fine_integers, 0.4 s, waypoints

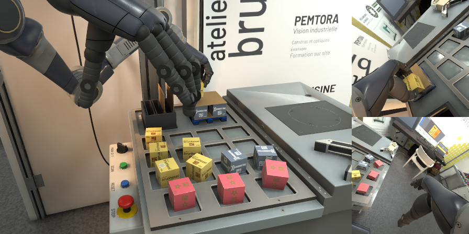R 399 -24 1040, 0 0 -100, 100 0 0, 96, tips 15 -12 123, 21 106 124, 4 106 125, -13 107 122, -28 104 102. L 482 560 851, 0 4 -100, -99 -15 0, 42, tips 15 -19 124, 21 -75 125, 4 -76 125, -13 -76 121, -28 -72 109. Base. Camera 458 -308 1157, -5 89 -44, 100 4 -2
39853,-2360,103995,22214,22208,-47,9600,1494,-1204,12306,2111,10564,12424,394,10632,12532,-1255,10668,12163,-2815,10436,10223,48186,55965,85132,-23656,20270,386,4200,1543,-1855,12433,2126,-7545,12531,413,-7565,12525,-1264,-7581,12120,-2763,-7153,10936,0,0,0

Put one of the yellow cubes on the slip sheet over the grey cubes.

39834,-2374,104000,22212,22207,-38,9600,1492,-1200,12307,2112,10562,12425,393,10631,12533,-1256,10666,12164,-2816,10434,10224,47979,61027,84385,-24461,19698,-12,2704,1570,-3757,12030,2103,-6396,12339,421,-6957,12403,-1257,-7391,12079,-2753,-7197,10932,-22,5,-1
